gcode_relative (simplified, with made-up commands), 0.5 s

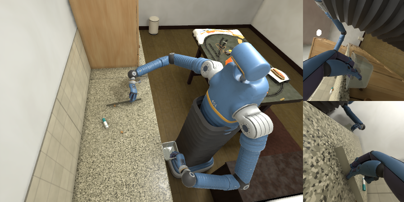R 627 -393 925, 41 30 -86, -19 95 24, 0, tips 15 37 143, 24 49 142, 7 49 142, -9 35 58. L 415 186 866, 25 -47 -85, 35 86 -38, 0, tips 15 -32 144, 23 -48 143, 6 -47 142, -11 -45 137. Camera 742 495 2032, -21 -59 -78, -96 27 5

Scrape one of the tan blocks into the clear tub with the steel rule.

T1 G91 G1 X-3.7 Y66.1 Z-1.6 A-0.3 B0.0 C3.6 S0.0
T2 G91 G1 X0.3 Y0.3 Z-0.1 A-0.9 B0.3 C0.0 S0.0
